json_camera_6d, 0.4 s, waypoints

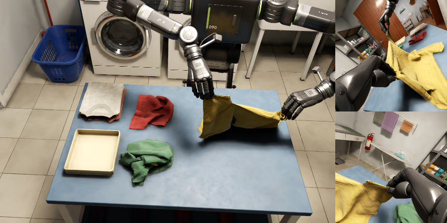R 152 -60 1127, 26 85 45, 10 44 -89, 0, tips 15 42 125, 22 52 126, 4 50 127, -12 47 122, -28 49 109. L 470 3 1232, -42 70 58, 86 12 49, 0, tips 15 -43 124, 22 -55 127, 5 -51 125, -13 -47 122, -28 -49 109. Base. Camera 1034, 2 -69 -73
{"right": {"position": [0.152, -0.060, 1.127], "rotation": [0.959, -0.282, -0.030, 0.103, 0.443, -0.891], "gripper": 0.000, "thumb": [0.015, 0.042, 0.125], "index": [0.022, 0.052, 0.126], "middle": [0.004, 0.050, 0.127], "ring": [-0.012, 0.047, 0.122], "little": [-0.028, 0.049, 0.109]}, "left": {"position": [0.470, 0.003, 1.232], "rotation": [-0.277, -0.704, 0.653, 0.863, 0.116, 0.492], "gripper": 0.000, "thumb": [0.015, -0.043, 0.124], "index": [0.022, -0.055, 0.127], "middle": [0.005, -0.051, 0.125], "ring": [-0.013, -0.047, 0.122], "little": [-0.028, -0.049, 0.109]}, "base": [0.000, 0.000, 0.000]}

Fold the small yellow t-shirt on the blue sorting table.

{"right": {"position": [0.161, -0.022, 1.127], "rotation": [0.973, -0.228, -0.027, 0.073, 0.416, -0.906], "gripper": 0.000, "thumb": [0.022, 0.088, 0.095], "index": [0.018, 0.024, 0.111], "middle": [0.005, 0.033, 0.117], "ring": [-0.012, 0.047, 0.122], "little": [-0.028, 0.049, 0.109]}, "left": {"position": [0.475, 0.057, 1.233], "rotation": [-0.276, -0.700, 0.658, 0.858, 0.128, 0.497], "gripper": 0.000, "thumb": [0.022, -0.087, 0.095], "index": [0.019, -0.027, 0.112], "middle": [0.005, -0.038, 0.118], "ring": [-0.013, -0.047, 0.122], "little": [-0.028, -0.049, 0.109]}, "base": [0.000, 0.000, 0.000]}
